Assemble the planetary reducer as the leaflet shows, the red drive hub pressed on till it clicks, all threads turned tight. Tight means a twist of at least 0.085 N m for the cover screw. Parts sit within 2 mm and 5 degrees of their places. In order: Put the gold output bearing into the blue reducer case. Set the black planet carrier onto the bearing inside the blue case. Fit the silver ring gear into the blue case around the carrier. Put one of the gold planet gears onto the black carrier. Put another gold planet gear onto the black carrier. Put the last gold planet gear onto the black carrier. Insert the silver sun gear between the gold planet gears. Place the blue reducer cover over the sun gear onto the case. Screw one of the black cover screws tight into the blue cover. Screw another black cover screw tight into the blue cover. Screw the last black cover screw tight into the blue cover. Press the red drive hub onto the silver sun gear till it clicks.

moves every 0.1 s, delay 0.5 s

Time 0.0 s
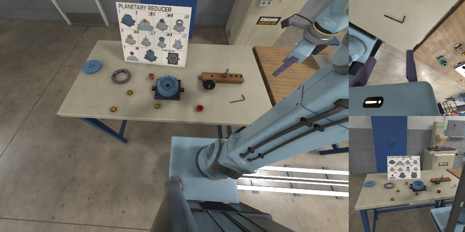C565 R603578343500599510568493573072e554512274

hold
B500500503
B500500509
B500500519
B500501529
B500501538
B500501545
B500501554
B500502560
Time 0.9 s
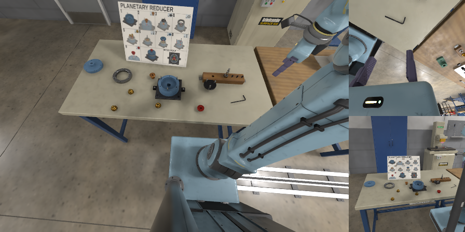C565 R603578343500599510568493573072e554512274

B500502567
B501502572
B501502575
B500502579
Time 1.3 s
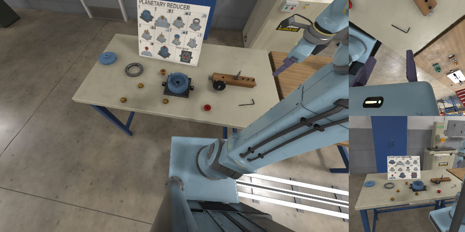C565 R603578343500599510568493573072e555512273

B501502580
B501502581
B501502580
B501501578
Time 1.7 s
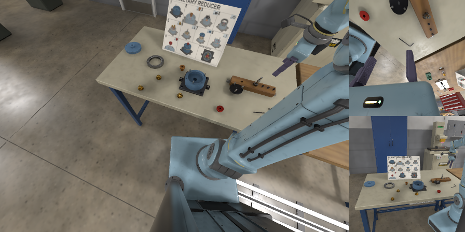C565 R603578343500600510568493573072e554512273

B501501574
B501502570
B501502565
B502501560
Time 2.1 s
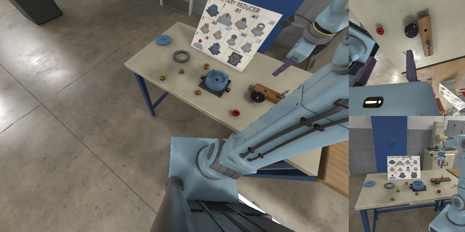C565 R603578343500600510568493573072e555512273

B501500553
B500501545
B500501536
B501500527
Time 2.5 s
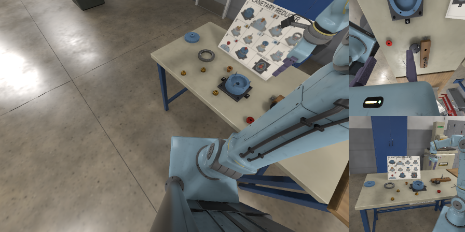C565 R604578343500599510568493573072e554512274

B501500519
B500500509
hold
hold
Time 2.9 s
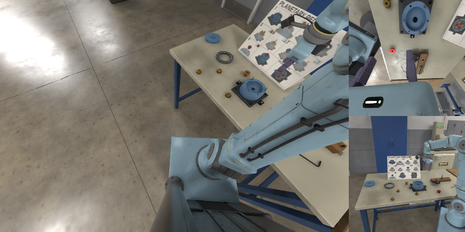C565 R603578343500599510568493573072e555512274

hold
R503504504501504501478
R506509509502509503500
R510514515504515505500
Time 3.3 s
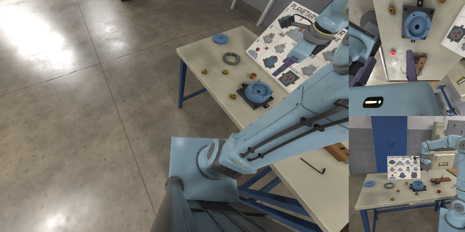C565 R603578343500599510568493573072e554512274

R514519519506520507500
R516521522508522507500
R517522524509523506500
R517523524509524505500
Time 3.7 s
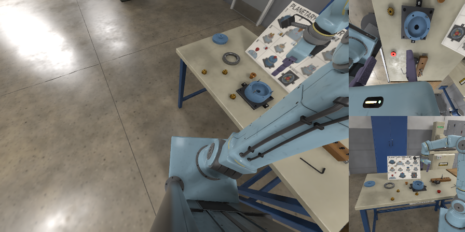C565 R605580345498599512573493568066e555512276

R518523523509524505500
R519522523510525504500
R519522524511524503500
R517521523510523502500
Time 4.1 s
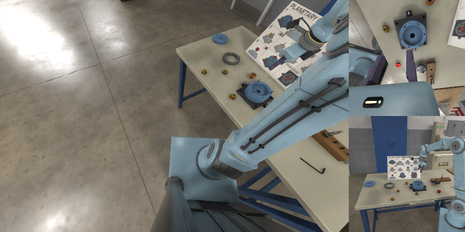C565 R610588353495597522589495545050e559514282

R517520520509522501500
R513515516508517500500
R509510511506511500500
R504505505503505500500
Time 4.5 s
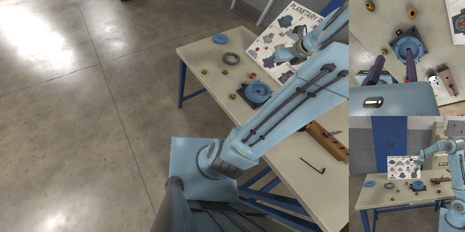C565 R619599364500592538600498505050e565518293

hold
hold
R500506503500499500500
R501515506500498500500
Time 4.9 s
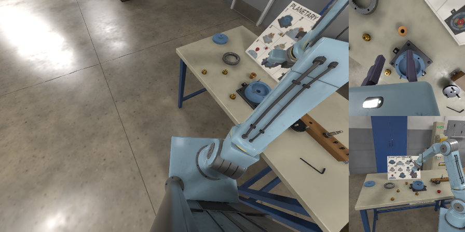C565 R625605371509588546598500480050e567520297

R504526510501496500500
R505533513501495500500
R505536515501495499500
R504534514501496499500
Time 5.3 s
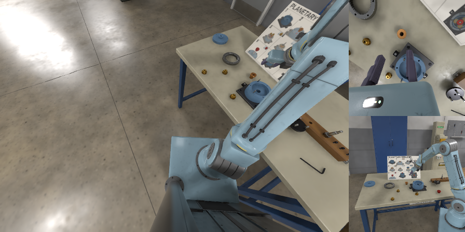C565 R625606372511588547598500478050e567521299

R503526510501497500500
R502517506501497500500
R501508503
hold
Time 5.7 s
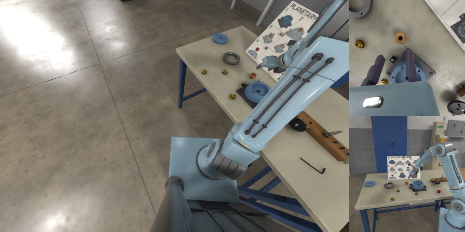C565 R627620377508587549599500485050e575527306

hold
hold
R499505506
R498510512
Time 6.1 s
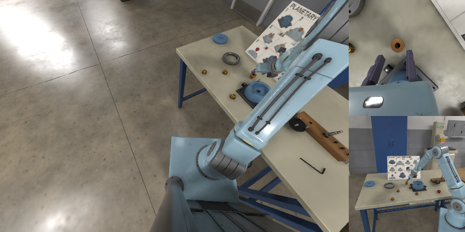C565 R628628380506587550599500489050e580531310

R498513514
R498512511e507509508
R499512507
R500510503500500500500
R499506501
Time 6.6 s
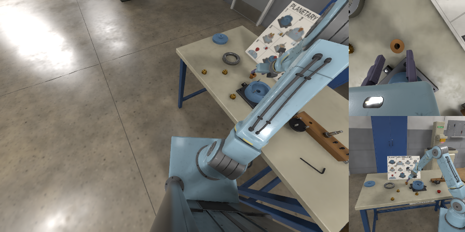C565 R628629381506586550599500489050e581532311

hold
hold
R500500500500500500460
R500500500500500500460
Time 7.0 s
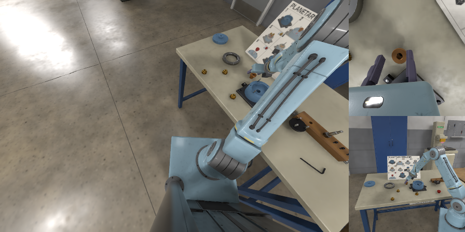C565 R627635386506587550599500489050e584535315

R500500500500500500460
R500500500500500500462
hold
hold
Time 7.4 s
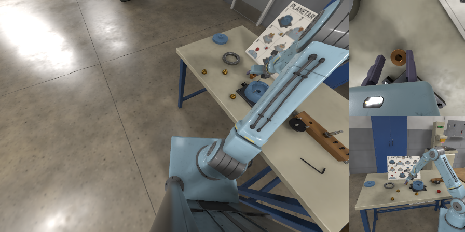C565 R627636386506587550599500489048e584536315

hold
hold
R500491500
R500481500
